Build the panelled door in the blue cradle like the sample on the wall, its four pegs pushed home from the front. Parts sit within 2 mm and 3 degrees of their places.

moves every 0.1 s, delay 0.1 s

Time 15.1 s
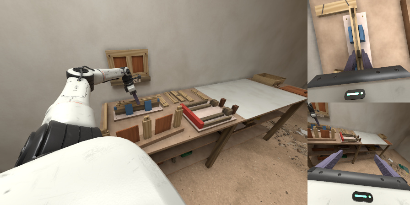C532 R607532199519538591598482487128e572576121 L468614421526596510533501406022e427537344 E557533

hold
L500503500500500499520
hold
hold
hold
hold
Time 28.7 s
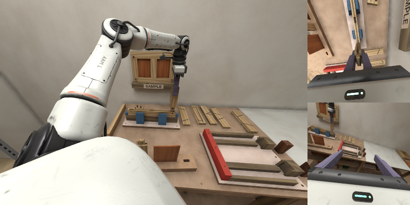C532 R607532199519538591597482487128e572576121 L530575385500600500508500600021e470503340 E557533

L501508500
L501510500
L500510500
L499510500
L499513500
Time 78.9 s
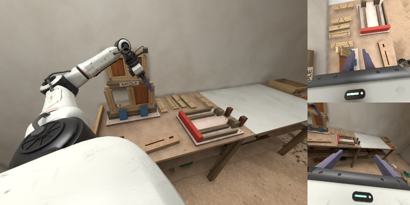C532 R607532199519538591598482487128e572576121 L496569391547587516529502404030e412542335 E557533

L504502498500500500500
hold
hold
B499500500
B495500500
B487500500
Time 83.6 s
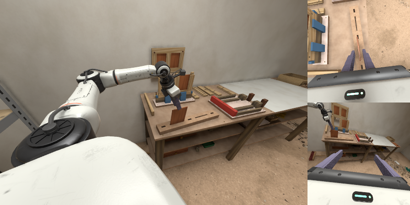C532 R607532199519538591597482487128e572576121 L536592376542589518533504406030e435541347 E557533

L511525505
L512525505500499499500e510502504
L511524504e509501503
L510519504
L505512503
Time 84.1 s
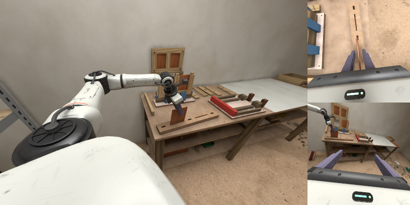C532 R607532199519538591597482487128e572577121 L542605379542589518534503406030e440542349 E557533

hold
hold
L500499499500500500470
hold
hold
hold
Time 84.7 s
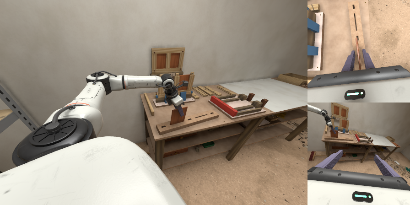C532 R607532199519538591598482487128e572577121 L542607379542589518534503406030e441543349 E557533

hold
L500500500
L500498500
L500490500
L500481500
L500476500
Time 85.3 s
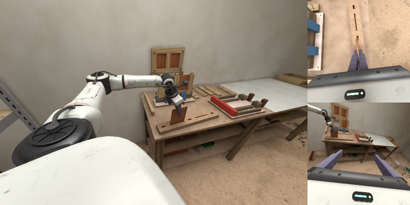C532 R607532199519538591598482487128e572577121 L542605379542589518534503406005e441543349 E557533

L500473500
L500467500
L500461500
L500454500500501500500
L500449500
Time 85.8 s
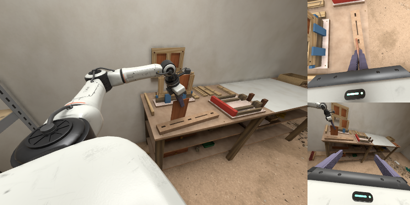C532 R607532199519538591597482487128e572577121 L542591379542589518534503406005e442540349 E557533

L500448500500503500500
L500448499500506500500
L499448499500510500500e514482501
L499448499499512500500
L499448498499514500500
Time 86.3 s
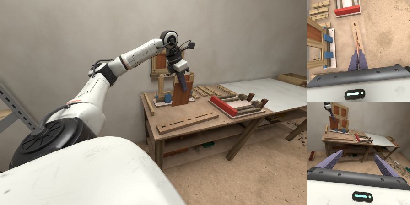C532 R607532199519538591597482487128e572576121 L542560379543589514525503403005e448533350 E557533

L499449498499516500500
L498450498500516500500
L498453498500515499500
L499463498500512499500
L499475499500508500500
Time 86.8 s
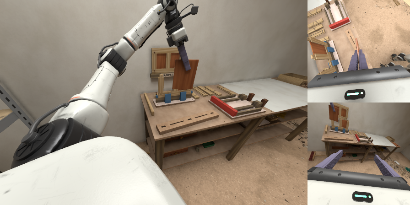C532 R607532199519538591597482487128e572576121 L541533378546589499496501400005e461521349 E557533

L499488500500504500500
L500496500
L500500501500500500500
hold
hold
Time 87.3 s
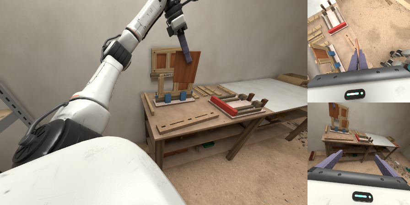C532 R607532199519538591597482487128e572576121 L541526377546589495488501401005e465516347 E557533

hold
B505500503
B514500509
B524500516
B534501522
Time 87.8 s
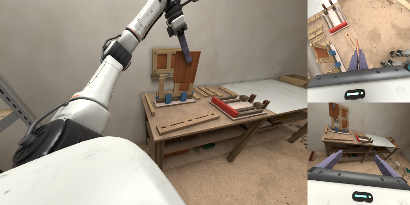C532 R607532199519537591597482487128e570576120 L541526378546589496488501401005e465516347 E557533

L500501501 B542501527
B550501532
B556502536
B561502539
R501500502 B564503542
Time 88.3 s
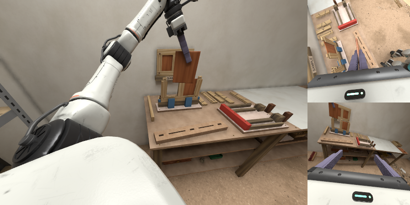C532 R607532199519538591597482487128e567576118 L540526378546589495488501401005e464516346 E557533

B567503544
B568503544
B567503544
B565503542
B561502540
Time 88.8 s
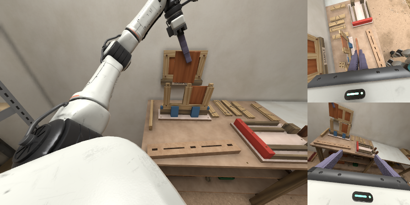C532 R607532199519538591598482487128e571576121 L540526378546589495488501401005e465516347 E557533

B556502537
B550501533
B543501528
B534501522
B525501516
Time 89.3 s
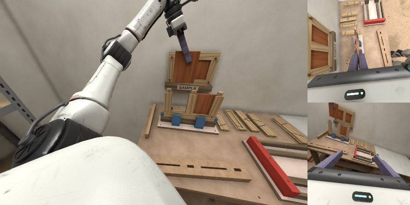C533 R607532199519538591598482487128e569576119 L540526378545589495488501401005e464516346 E557533

R498499498 L499499499 B516500510
hold
hold
hold
hold
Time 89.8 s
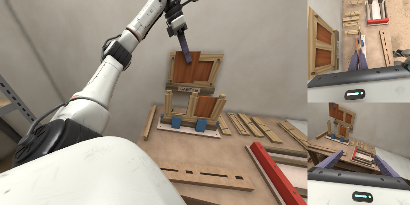C532 R607532199519538591598482487128e572576121 L541526378545589495488501401005e465516347 E557533

L501500501
hold
hold
hold
hold
L501500500500503500500
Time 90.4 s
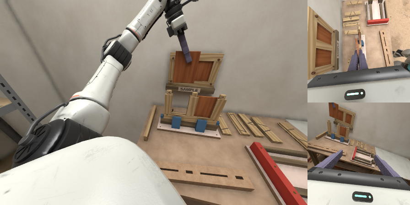C532 R607532199519538591598482487128e572576121 L541526378546589495488501401005e465516347 E557533

L501502500500506500500
L502512500500506500500
L502522500500504500500
L500524500
L499518500499501500500
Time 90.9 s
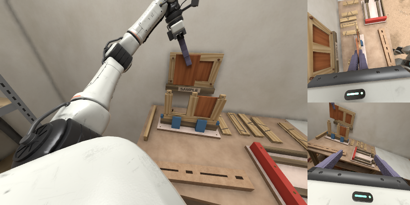C532 R607532199519538591598482487128e572576121 L541529378545589492481501402005e465519348 E557533

L500509500
L501503500
hold
hold
L497501500500500498500
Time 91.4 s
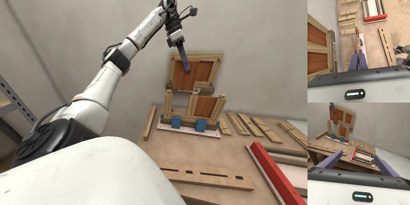C532 R607532199519538591598482487128e572576121 L542536378545589491480500402005e463522349 E557533

L495504500500499496500
L495509501
L498512500499500499500
L500514499
L500513500500500500500
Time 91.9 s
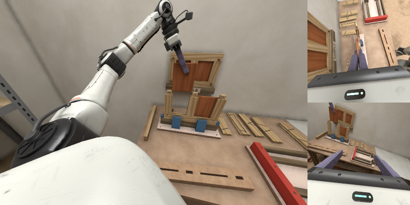C532 R607532199519538591597482487128e572576121 L540540378548587491480500402005e458526350 E557533

L500511500
L500509500500500501500
L501507500500500502500
L502506500501500503500
L502506500501500503500
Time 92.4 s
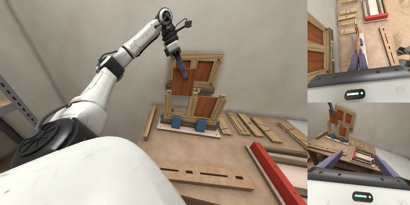C532 R607532199519538591598482487128e572576121 L540545378547588491480500402005e456528350 E557533

L502506500
L501504500500500501500
hold
hold
L500510500
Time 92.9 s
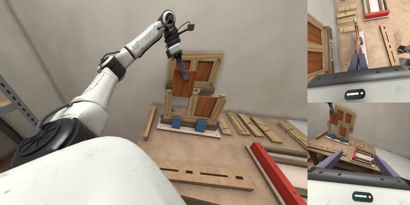C532 R607532199519538591597482487128e572576121 L541548378544589491480500402005e457528350 E557533

L500521500
L500530500
L500533500
L499535500
L499535500
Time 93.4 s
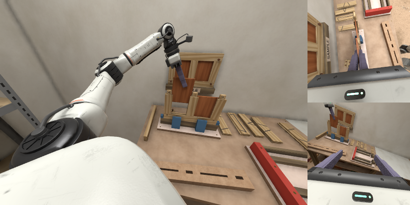C532 R607532199519538591598482487128e572576121 L541558378544589492480501402005e453533351 E557533

L500534500
L500533500
L500527500
L500520501
L499515500
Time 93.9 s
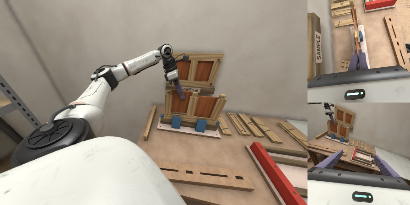C532 R607532199519538591598482487128e572576121 L541578378545589491480500402005e447539350 E557533

L499512500500500501500
L499506500
hold
hold
L500503500500500501525
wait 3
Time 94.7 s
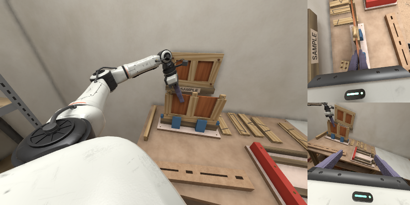C532 R607532199519538591597482487128e572576121 L541582378545589492480501402005e446541350 E557533

hold
hold
L499498500
L495489501
L490479502
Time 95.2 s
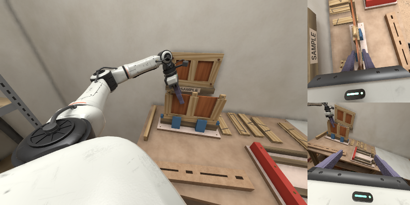C532 R607532199519538591598482487128e572576121 L541583378544589491480500402030e446541350 E557533

L486472503
L485469503e495490498
L487468502
L489467501500499500512
L489471496500494500500
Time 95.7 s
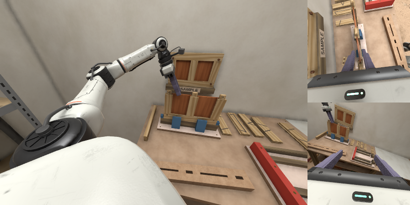C532 R607532199519538591597482487128e572576121 L535570379544589492480501402030e445536350 E557533

L487477491500489500500
L484487486500485499500
L482496485500483499500
L481500484500482499500
L482500484500481500500
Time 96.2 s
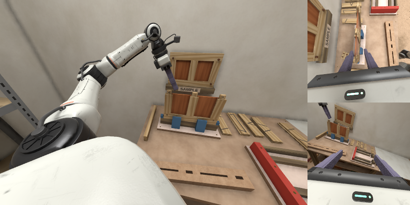C532 R607532199519538591598482487128e572576121 L527558375546589500499501400042e436536347 E557533

L481502485500481500500
L481504486500482500500
L481507489500482499500
L482510492500482499500
L483514494500482500500
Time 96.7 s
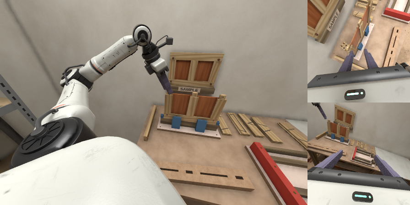C532 R607532199519538591598482487128e572576121 L517559367544588517533502406042e423538342 E557533

L483518497500481500500
L483523500500481499500
L483526503500482499500
L484530506500482500500
L484534509500481500500
